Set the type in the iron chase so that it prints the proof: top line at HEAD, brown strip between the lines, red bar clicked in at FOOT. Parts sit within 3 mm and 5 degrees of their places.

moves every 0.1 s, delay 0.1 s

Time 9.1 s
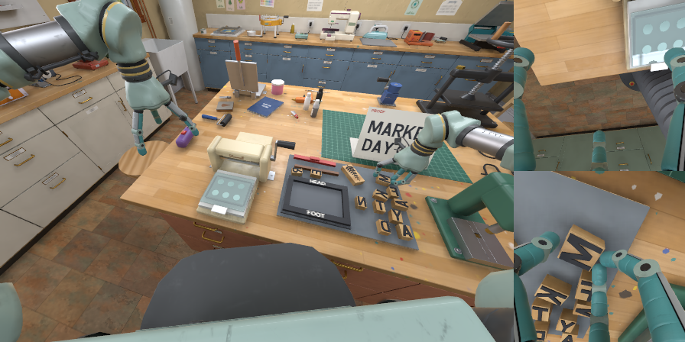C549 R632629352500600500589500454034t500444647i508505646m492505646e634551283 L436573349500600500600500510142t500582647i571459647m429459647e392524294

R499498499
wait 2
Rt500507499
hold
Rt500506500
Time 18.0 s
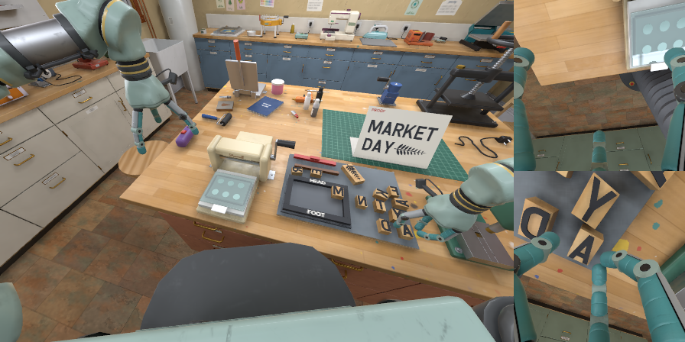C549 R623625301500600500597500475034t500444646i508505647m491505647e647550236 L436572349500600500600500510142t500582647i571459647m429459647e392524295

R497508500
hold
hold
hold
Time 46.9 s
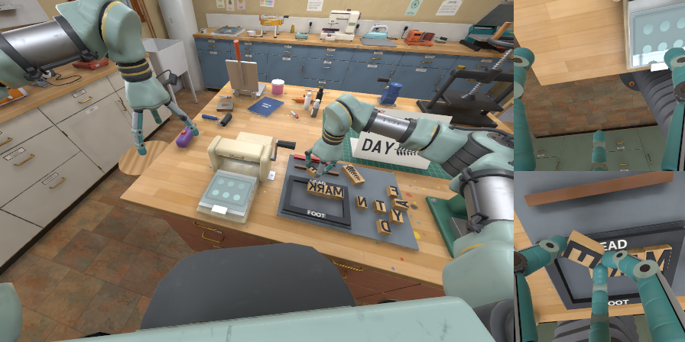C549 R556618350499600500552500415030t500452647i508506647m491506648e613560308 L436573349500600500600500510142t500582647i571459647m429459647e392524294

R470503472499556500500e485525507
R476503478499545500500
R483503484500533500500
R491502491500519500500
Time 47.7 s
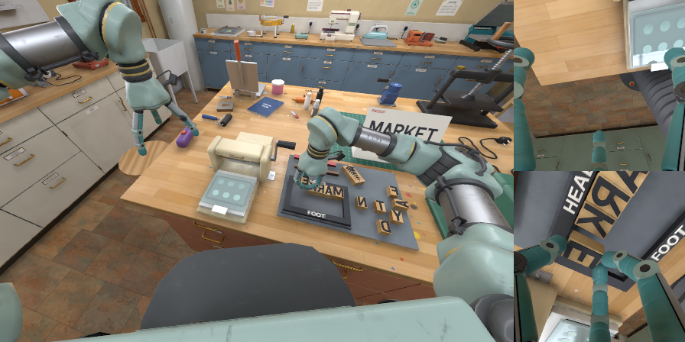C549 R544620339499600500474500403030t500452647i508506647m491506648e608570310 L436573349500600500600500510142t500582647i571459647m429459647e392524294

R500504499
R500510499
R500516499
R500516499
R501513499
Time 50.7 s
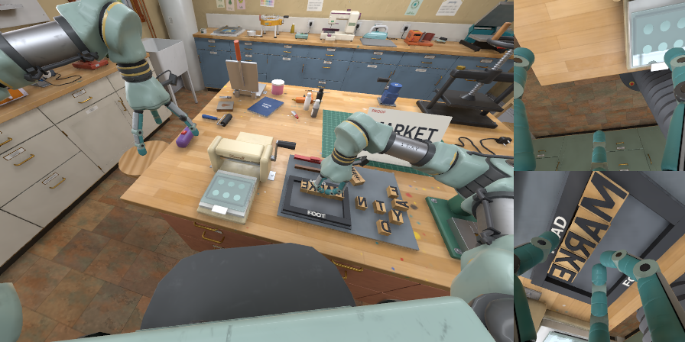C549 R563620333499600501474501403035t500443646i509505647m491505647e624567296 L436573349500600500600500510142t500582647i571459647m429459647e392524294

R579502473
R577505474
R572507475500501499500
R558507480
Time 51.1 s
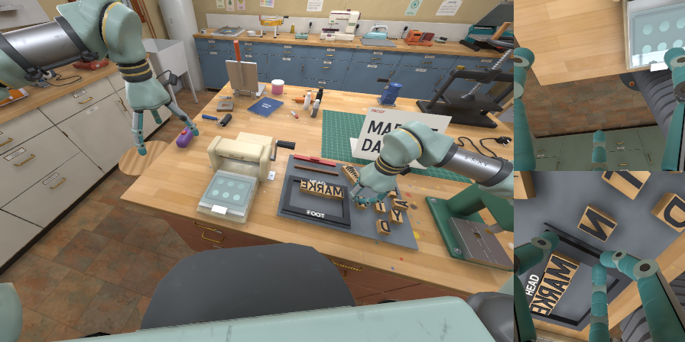C549 R586621326499600501474500403035t500443646i509505647m491505647e639561273 L436573349500600500600500510142t500582647i571459647m429459647e392524294

R542505485
R523503492
hold
hold
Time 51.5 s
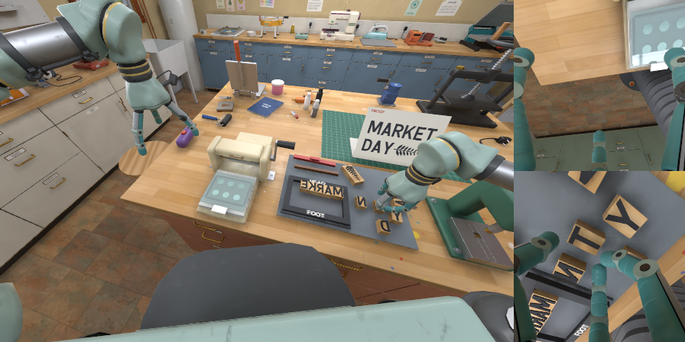C549 R606623320499600501474500404035t500443646i509505647m491505647e644556260 L436573349500600500600500510142t500582647i571459647m429459647e392524295

R499498499
hold
hold
hold
R499503498
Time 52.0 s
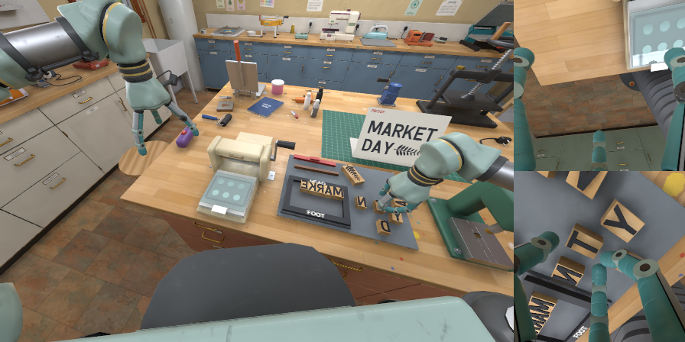C549 R607624319500600500474500404035t500443646i509505647m491505647e644556259 L436573349500600500600500510142t500582647i571459647m429459647e392524294

R499508497499499499500
R499512497
R499513498
R499511499
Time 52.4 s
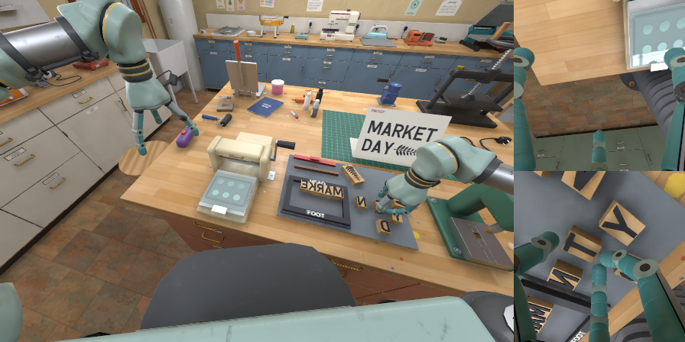C549 R607626319500600500474500403035t500443646i509505647m491505647e644556260 L436573349500600500600500510142t500582647i571459647m429459647e392524294

R499509499
hold
hold
hold
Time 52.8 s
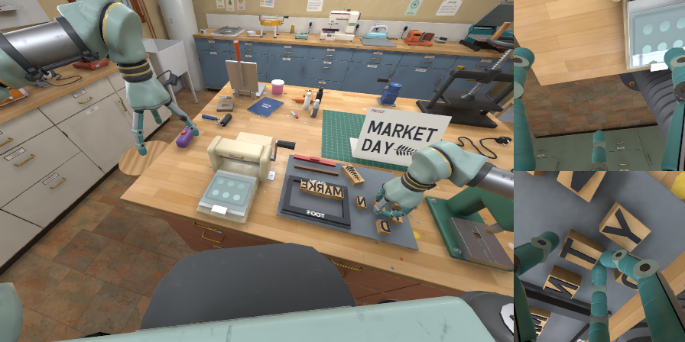C549 R607630319500600499474500403035t500443646i509505647m491505647e644557260 L436573349500600500600500510142t500582647i571459647m429459647e392524294

hold
Rt500508500
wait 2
Rt500504500
Rt500506500
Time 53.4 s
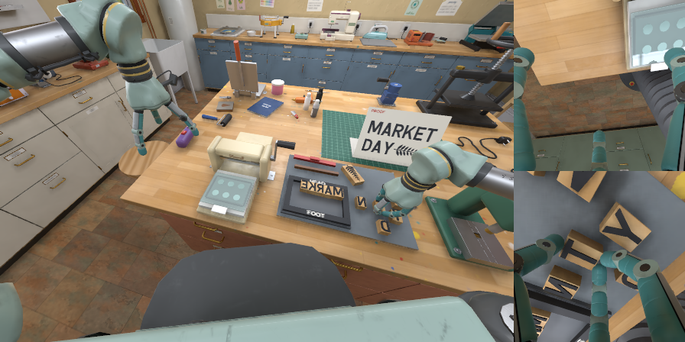C549 R607630319500600499474500403031t500450647i509505647m491505647e644557260 L436573349500600500600500510142t500582647i571459647m429459647e392524294

Rt500507500i500500499m501499500
Rt500508500i500499499
Rt500508500m501497499
Ri500496499m501496499
Rt500506499i499495499m501494498
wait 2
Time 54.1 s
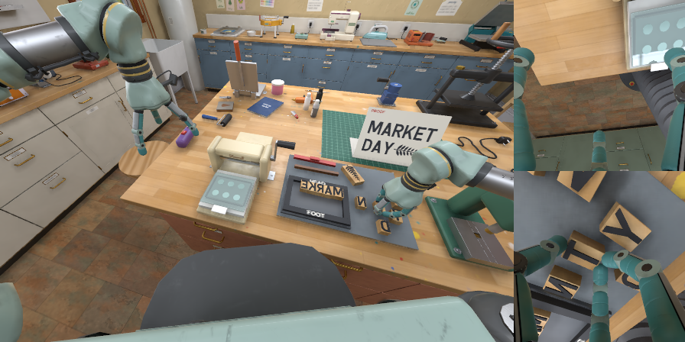C549 R607630319500600500474500403030t500452647i509507647m492506647e644557260 L436573349500600500600500510142t500582647i571459647m429459647e392524294

R500489499
R498479500
R493471502
R483471504
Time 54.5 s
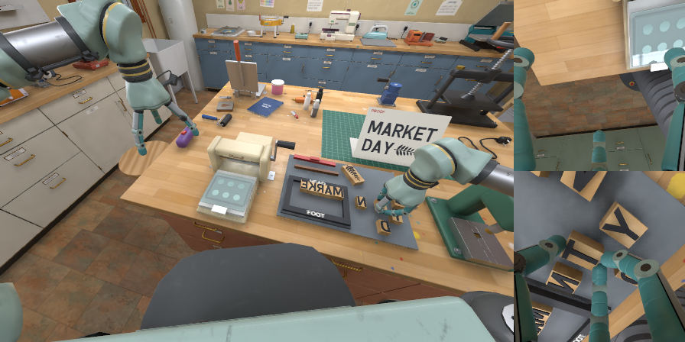C549 R607627319500600499474500403030t500451647i509505647m492505647e644557260 L436573349500600500600500510142t500582647i571459647m429459647e392524294

R465476510
R447483516
R433490521
R426495523
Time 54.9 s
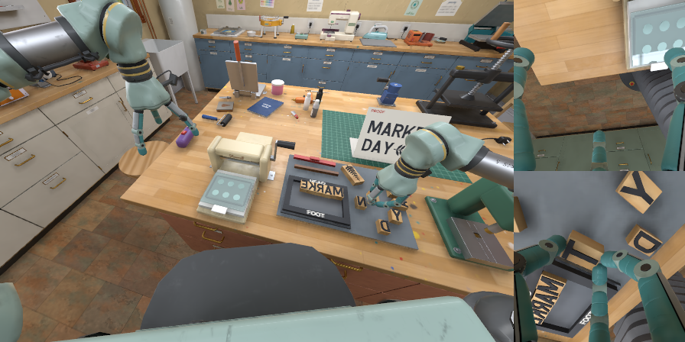C549 R595619323500600500474500403030t500451647i509505647m492505647e641558267 L436573349500600500600500510142t500582647i571459647m429459647e392524295

R423498523
R422499524
R422499523
R422500524
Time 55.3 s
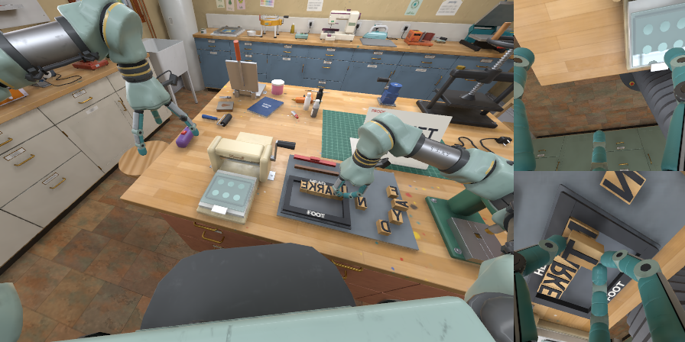C549 R573619330501600499474499403030t500451647i509505647m492505647e629566289 L436574349500600500600500510142t500582647i571459647m429459647e392524294

R424502523
R428503521
R442503517
R459502511
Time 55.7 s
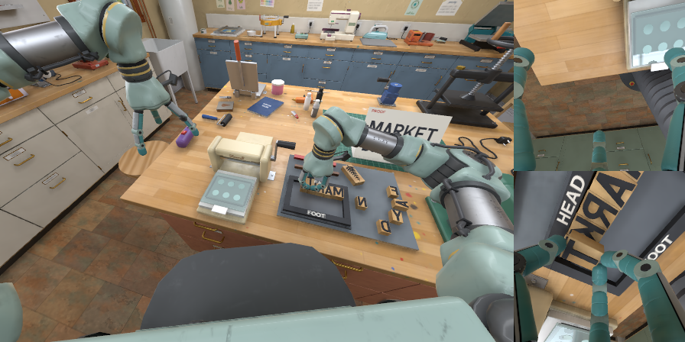C549 R548619338501600499474499403030t500451647i509505647m492505647e610570308 L436573349500600500600500510142t500582647i571459647m429459647e392524294

R478501506
hold
hold
R500499499
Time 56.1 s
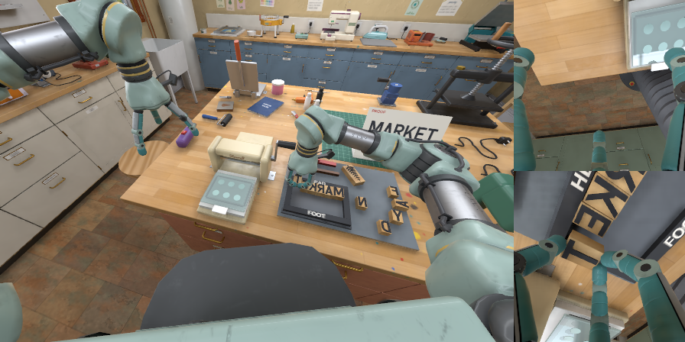C549 R537620341501600499474499403030t500451647i509505647m492505647e601571314 L436573349500600500600500510142t500582647i571459647m429459647e392524294

hold
hold
R500502499
R501505499501500499500
R501508499
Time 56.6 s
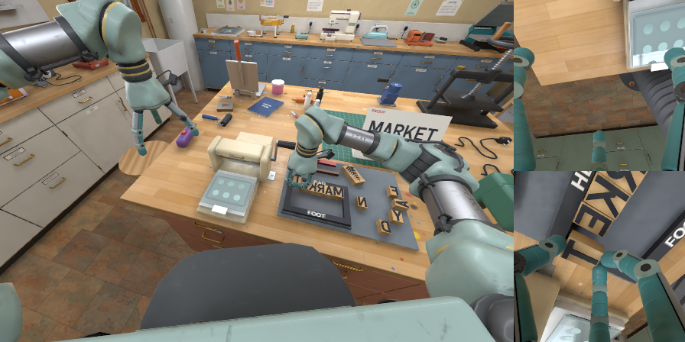C549 R537621341501600499474500403030t500451647i509505647m492505647e601571314 L436573349500600500600500510142t500582647i571459647m429459647e392524294

R502508498
R503506498
R505503497
R504503498
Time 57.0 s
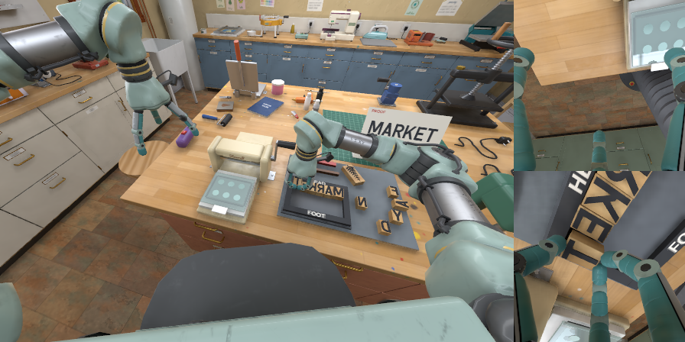C549 R537624341501600500474501403030t500451647i509505647m492505647e601573313 L436573349500600500600500510142t500582647i571459647m429459647e392524294

R502505498
R500507499
R499507499
R499506499
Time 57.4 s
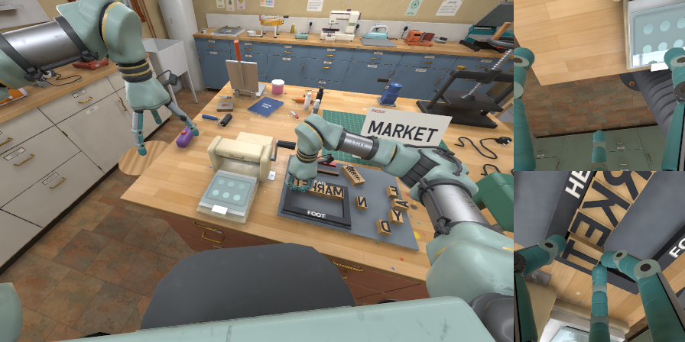C549 R538626341501600500474501403030t500451647i509505647m492505647e602574313 L436573349500600500600500510142t500582647i571459647m429459647e392524294

R499505499
R500503499
hold
hold
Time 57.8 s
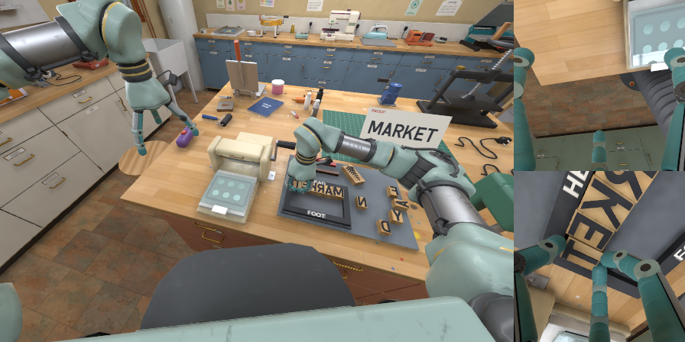C549 R538628341501600500474500403030t500451647i509505647m492505647e601575312 L436573349500600500600500510142t500582647i571459647m429459647e392524294

hold
Rt500488500i500499500m500499500
Rt500481499
Rt500477498
Rt500493499
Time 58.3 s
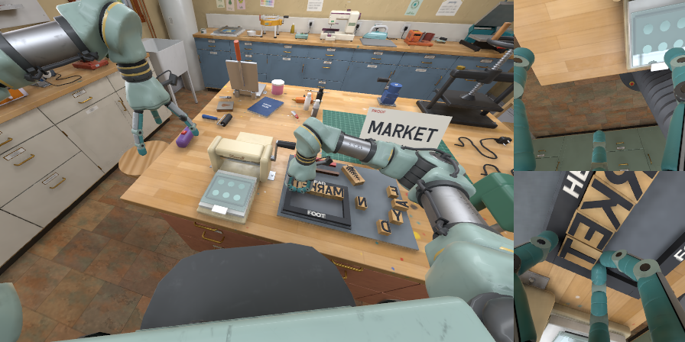C549 R538628341501600500474501403038t500438647i509504647m491504647e601575312 L436573349500600500600500510142t500582647i571459647m429459647e392524294

Rt500506500
Rt500512501m500501500
Rt500509501
hold
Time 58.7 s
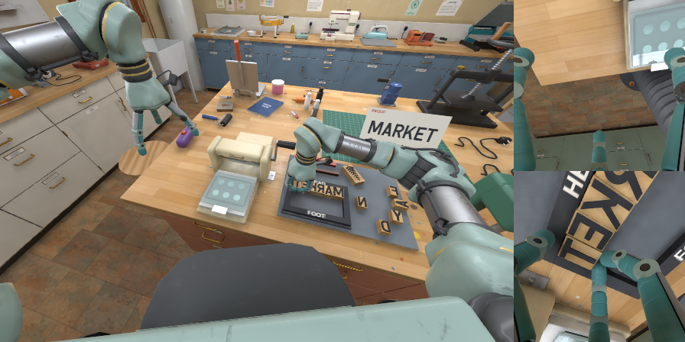C549 R538628341501600500474501403037t500440646i509504647m492505647e601575312 L436573349500600500600500510142t500582647i571459647m429459647e392524294

Rt500502500
Rt500501500
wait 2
R500492498
R502485498
R514480504
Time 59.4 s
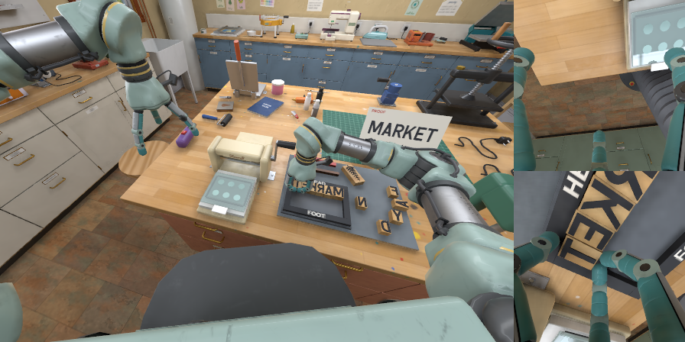C549 R538628341501600500474501403035t500444647i509504647m492505647e601575312 L436573349500600500600500510142t500582647i571459647m429459647e392524294

R528480512
R539486529
R542492544500500501500
R544499553
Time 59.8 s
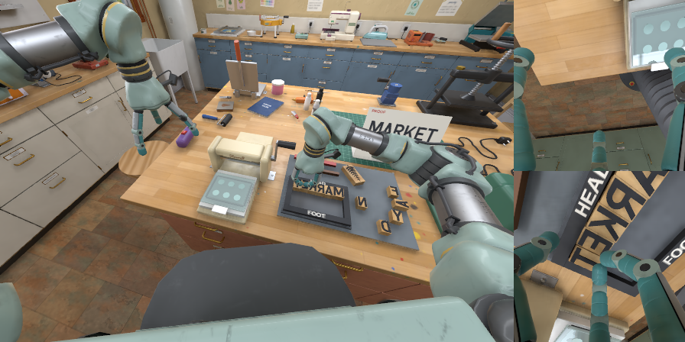C549 R545622344501600500474501403035t500444647i509504647m491505647e606570311 L436573349500600500600500510142t500582647i571459647m429459647e392524294

R544504553
R538506543
R528505530
R516502516501499500500
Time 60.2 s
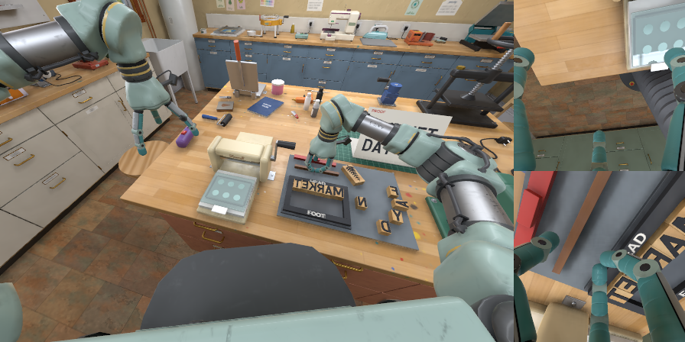C549 R559623362500600499474500403035t500444647i509504647m491505647e607567310 L436573349500600500600500510142t500582647i571459647m429459647e392524294

hold
hold
hold
hold
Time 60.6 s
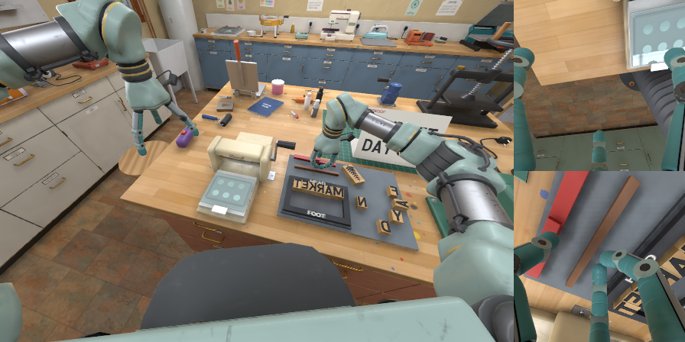C549 R563623366500600500475500403035t500444647i509504647m491505647e607567311 L436573349500600500600500510142t500582647i571459647m429459647e392524294

Rt500511500
Rt500523500
Rt500522500
Rt500518500
hold
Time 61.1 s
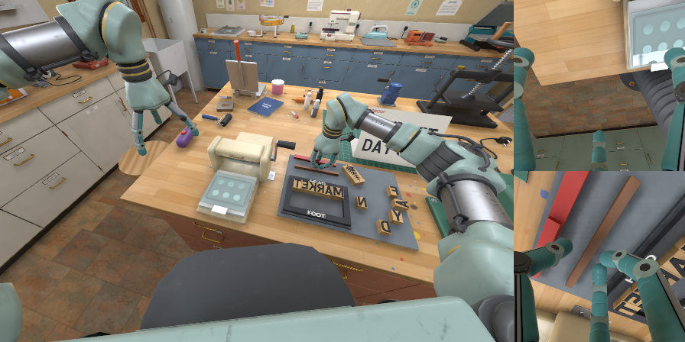C549 R563623366500600500475500403025t500458647i509504647m491505647e607567311 L436573349500600500600500510142t500582647i571459647m429459647e392524294

hold
hold
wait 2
R499503498500501501500
R499508498
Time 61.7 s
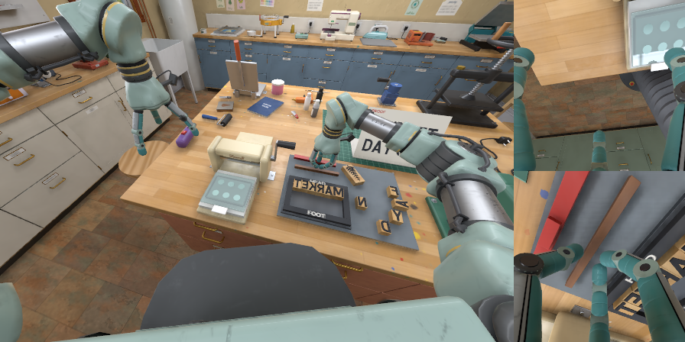C549 R563623366500600500475500403016t500471647i509504647m491505647e607567311 L436573349500600500600500510142t500582647i571459647m429459647e392524294

R499513498
R499514499
R499514499
R500513499
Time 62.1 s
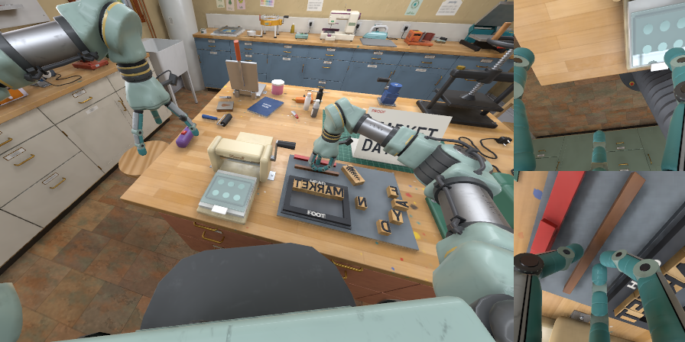C549 R563627366499600500474500403016t500471647i509504647m491505647e607569310 L436573349500600500600500510142t500582647i571459647m429459647e392524294

R500510500
R500507500
R500504499
R500501499
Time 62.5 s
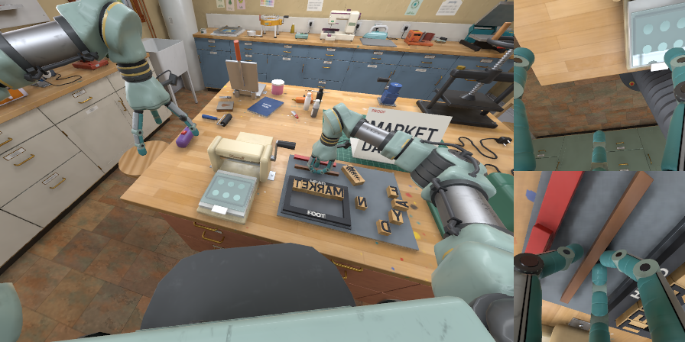C549 R563631366499600500474500403016t500471647i509504647m491505647e606571310 L436573349500600500600500510142t500582647i571459647m429459647e392524294

hold
hold
R500492499
R500486499
R500476499
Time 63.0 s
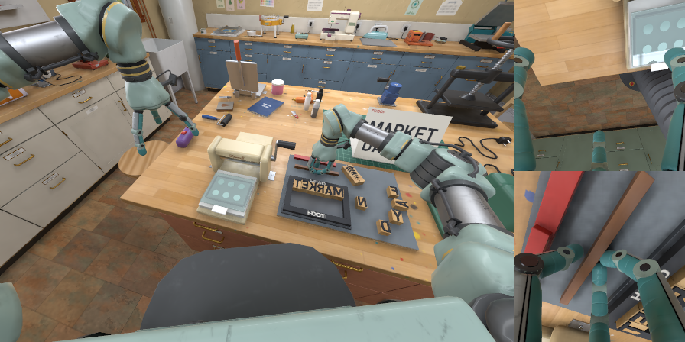C549 R563632366499600500474500403016t500471647i509504647m491505647e606572310 L436573349500600500600500510142t500582647i571459647m429459647e392524294

R500473498
R500477498
hold
hold
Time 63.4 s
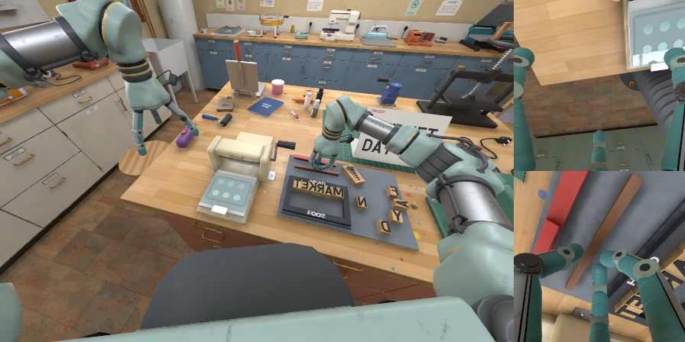C549 R563624366499600500474500403016t500471647i509504647m491505647e607567310 L436573349500600500600500510142t500582647i571459647m429459647e392524294

hold
hold
R499504499
R499509499500500499500
R499513499
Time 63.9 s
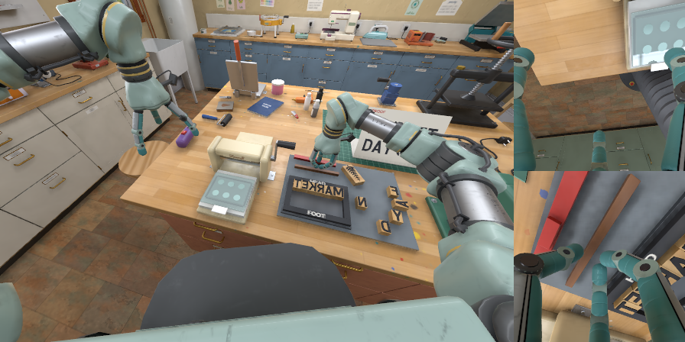C549 R563624366499600500474500403016t500471647i509504647m491505647e607567311 L436573349500600500600500510142t500582647i571459647m429459647e392524294

R500513500
R500513499
R500513499
R500511499
